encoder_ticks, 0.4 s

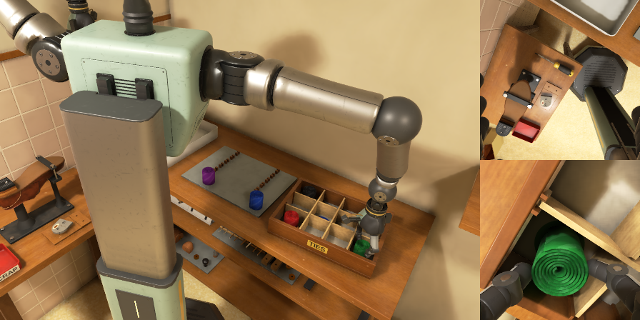R joints 85 107 -137 93 -38 -2 56, 152 -646 73, 0 -1 -100, 94 34 0, 46, tips 0 -34 145, 23 104 128, 0 31 147, -23 104 128. L joints -1 129 16 128 -73 38 -130, 373 371 507, 0 0 -100, 0 -100 0, 126, tips 0 76 145, 23 -74 147, 0 -74 147, -23 -74 147. Torso joints 928. Base. Camera -703 -396 951, 80 16 -58, 22 -97 4
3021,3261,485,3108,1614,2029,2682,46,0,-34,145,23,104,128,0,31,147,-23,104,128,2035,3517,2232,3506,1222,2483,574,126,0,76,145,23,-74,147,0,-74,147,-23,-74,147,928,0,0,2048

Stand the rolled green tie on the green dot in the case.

3013,3258,485,3108,1621,2030,2685,43,0,-33,145,23,104,128,0,30,147,-23,104,128,2036,3518,2233,3507,1222,2484,574,126,0,76,145,23,-74,147,0,-74,147,-23,-74,147,927,0,0,2048
